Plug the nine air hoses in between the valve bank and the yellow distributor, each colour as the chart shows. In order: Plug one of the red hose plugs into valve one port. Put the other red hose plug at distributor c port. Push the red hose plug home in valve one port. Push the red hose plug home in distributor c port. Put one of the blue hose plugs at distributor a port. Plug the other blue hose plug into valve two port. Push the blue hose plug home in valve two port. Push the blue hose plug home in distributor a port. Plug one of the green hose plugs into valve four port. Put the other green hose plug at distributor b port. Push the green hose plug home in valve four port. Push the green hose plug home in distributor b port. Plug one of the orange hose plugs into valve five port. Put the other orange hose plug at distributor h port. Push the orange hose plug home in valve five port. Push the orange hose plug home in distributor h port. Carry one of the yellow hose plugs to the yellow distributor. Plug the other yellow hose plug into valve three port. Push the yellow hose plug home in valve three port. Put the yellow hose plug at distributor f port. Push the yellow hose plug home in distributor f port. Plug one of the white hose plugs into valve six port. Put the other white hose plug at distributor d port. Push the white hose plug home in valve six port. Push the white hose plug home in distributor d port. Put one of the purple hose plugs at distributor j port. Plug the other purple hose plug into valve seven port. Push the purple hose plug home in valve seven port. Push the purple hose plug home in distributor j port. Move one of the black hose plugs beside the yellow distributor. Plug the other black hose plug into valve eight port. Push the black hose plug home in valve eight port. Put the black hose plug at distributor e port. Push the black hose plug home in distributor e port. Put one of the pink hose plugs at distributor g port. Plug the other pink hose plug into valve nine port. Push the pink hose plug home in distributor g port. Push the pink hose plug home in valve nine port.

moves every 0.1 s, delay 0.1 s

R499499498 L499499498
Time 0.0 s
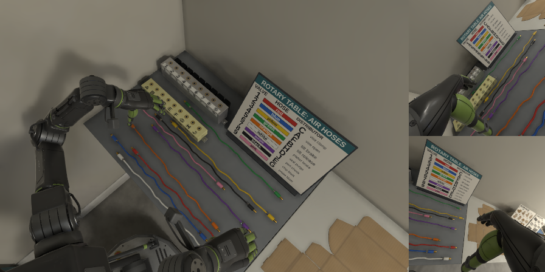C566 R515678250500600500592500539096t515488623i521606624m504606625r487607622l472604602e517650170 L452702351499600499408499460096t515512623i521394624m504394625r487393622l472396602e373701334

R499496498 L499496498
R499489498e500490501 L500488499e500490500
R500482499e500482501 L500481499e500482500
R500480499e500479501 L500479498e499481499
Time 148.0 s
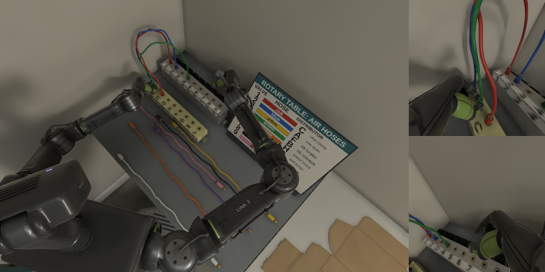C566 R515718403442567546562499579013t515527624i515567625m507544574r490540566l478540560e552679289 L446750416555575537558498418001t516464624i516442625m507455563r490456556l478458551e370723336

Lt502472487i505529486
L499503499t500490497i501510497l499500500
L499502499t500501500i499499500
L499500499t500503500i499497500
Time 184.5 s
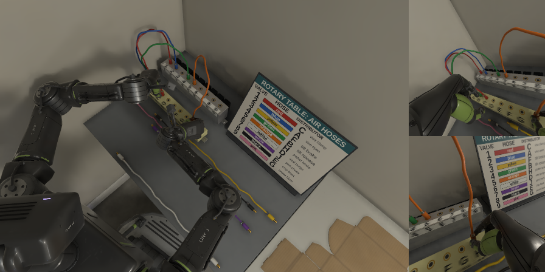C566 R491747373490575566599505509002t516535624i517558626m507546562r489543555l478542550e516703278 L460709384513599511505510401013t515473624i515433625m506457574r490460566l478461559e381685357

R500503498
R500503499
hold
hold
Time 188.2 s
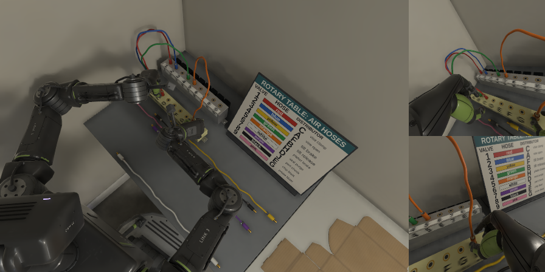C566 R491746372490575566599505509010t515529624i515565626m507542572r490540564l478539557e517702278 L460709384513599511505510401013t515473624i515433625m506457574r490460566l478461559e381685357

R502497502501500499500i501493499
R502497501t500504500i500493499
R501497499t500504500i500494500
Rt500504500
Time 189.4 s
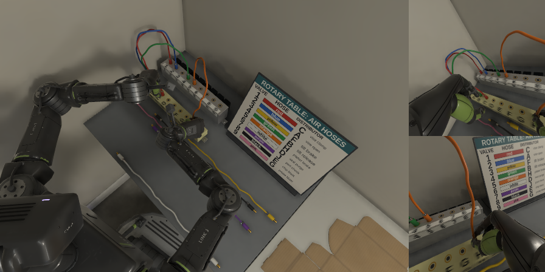C566 R491745373491573567600504509000t513537624i517554626m506544569r490540561l479539555e516702279 L460709384513599511505511401013t515473624i515433625m506457574r490460566l478461559e381685357

R500514498m500500497l500500498 L501499500
R500516497m500500497r500501497l500501498
R499515497
Rm500501498r500501498l500501499
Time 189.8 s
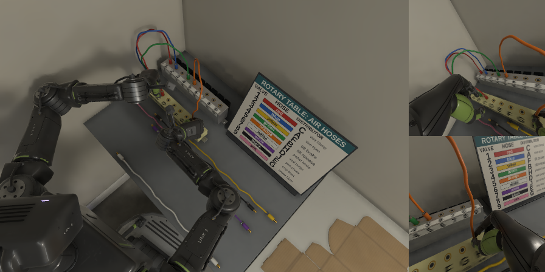C566 R491747373491573568600504509000t513537624i517554626m506544565r490541558l479540552e516703278 L460709384513599511505510401013t515473624i515433625m506457574r490460566l478461559e381685357

R500514496
hold
Rm500500499r500501499l500501499
hold
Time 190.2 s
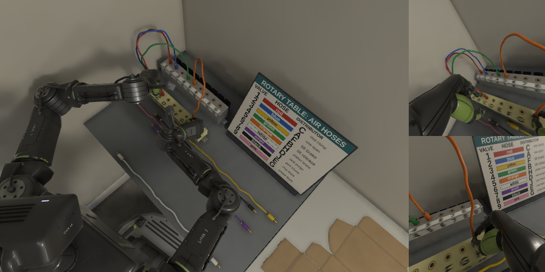C566 R491747373491573568600504509000t513537624i517554626m506545563r490543556l478541551e516703278 L460709384513599511505510401013t515473624i515433625m506457574r490460566l478461559e381685357

R500512497t505528487i505472485
R500507498t504518493i503483492m500500502r500499502l500499501 L502500499500501501500
R500502499t503500499i500501498m500499507r500499504l500499503 L503500499501503502500
R500498500t501491500i497512499r500499506l500499506 L503500499501504503500
R500492496t501489501i496513500m500499508r500499505l501499505 L503499498501504504500
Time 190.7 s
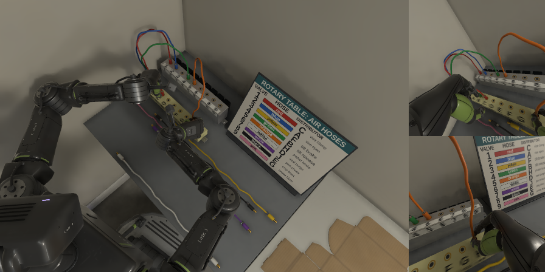C566 R491747373491574567600504509000t514536624i518556625m506544568r490542559l478540553e516703279 L461709384511599511502511401013t515473624i515433625m506457574r490460566l478461559e382685357

R500485485500500499500t501489501i497512501m500500502r500500502l501499502 L503499498501504504500
R500479472t500496500i499504500m500500502r500500502l500500502e517491491 L503498497501503504500
R499474462501500498500m500500502r500500502l500500502e521489488 L503499497501503504500
R502473458499499496500t500501500i500499500e522487486 L503500498500504504500
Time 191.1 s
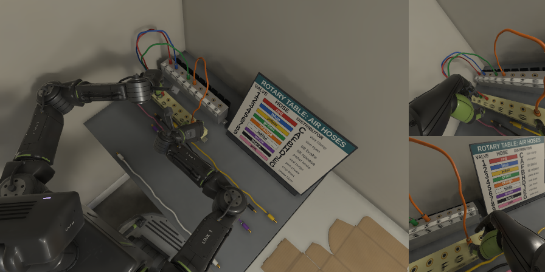C566 R491739363492574567600502509014t515527624i515567625m507543573r490541564l478540558e523699275 L462709384505599512495512401013t515473624i515433625m506457574r490460566l478461559e384684358

R512480460493498495500i500499500r500500502 L503500499500504504500
R522487464488497495500l501500501 L504500499501504503500
R528495470484497495500i500499500r500499501 L504500499501504503500
R531500475483497495500r500499501e518484484 L503500498501504504500
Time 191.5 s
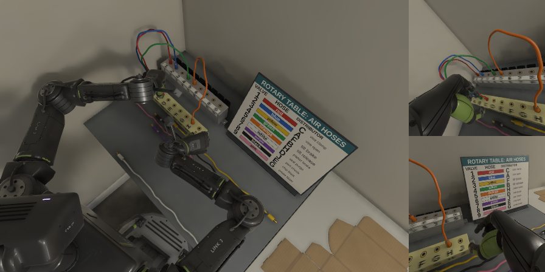C566 R499733347496584554599496513013t515527624i515567625m507543574r490541565l479540559e533694267 L463710384500599512488512401013t515473624i515433625m506457574r490460566l478461559e385683358

R531501477483497495500e516483485 L503500498501504504500
R529500476483496495500 L503500499501504504500
R526500474483495494500 L503499499501504504500
R523500473484494494500 L503499498501504504500
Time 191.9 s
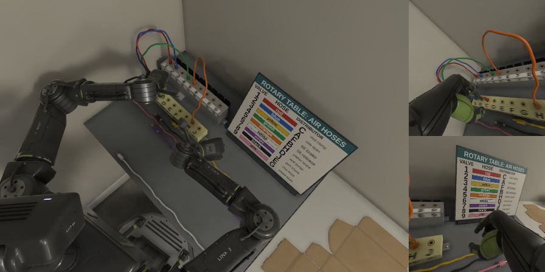C566 R513734336501595531598492520013t515527624i515566625m507543574r490540566l479540559e540687260 L465710384495599513481512402013t515473624i515433625m506457574r490460566l478461559e387682358

R520499472485493493500 L503500498501504503500
R517499470485492493500e509487486 L502500498500504503500
R515499469485492493500e510486484 L502500499500504504500
R514499472486492493500 L503500499501503504500
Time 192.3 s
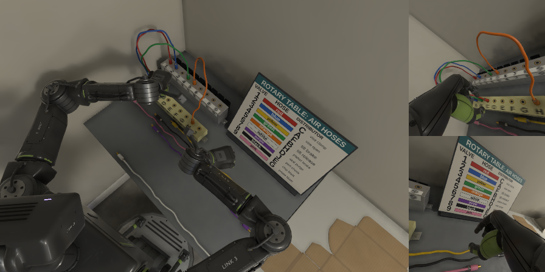C566 R520734324508599512594488532013t515527624i515566625m507543574r490540566l479540559e543684255 L466711384491599514475511404013t515473624i515433625m506457574r490460566l478461559e388682358

R511499478489493495500 L502500498501503503500
R507500484493496497500 L501500499
R503499492497498498500
hold
